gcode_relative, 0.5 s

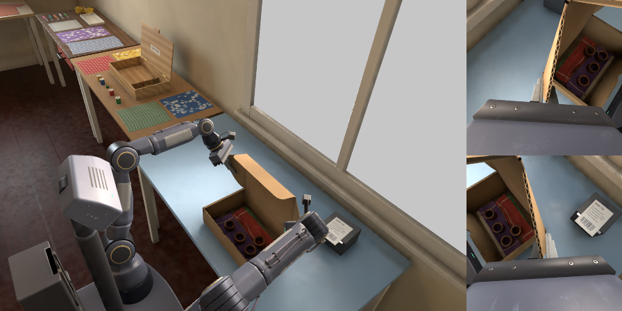R 562 -179 172, 36 47 -81, 82 -57 4, 6. L 563 186 172, 36 -47 -81, -83 -56 -4, 5. Base. Camera -51 -619 1070, 47 62 -63, 81 -58 3

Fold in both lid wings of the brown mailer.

T1 G91 G1 X-10.5 Y10.0 Z-0.9 A0.8 B0.0 C-17.1 S7.0
T2 G91 G1 X-11.2 Y-9.3 Z-0.1 A-0.5 B0.3 C17.0 S6.6
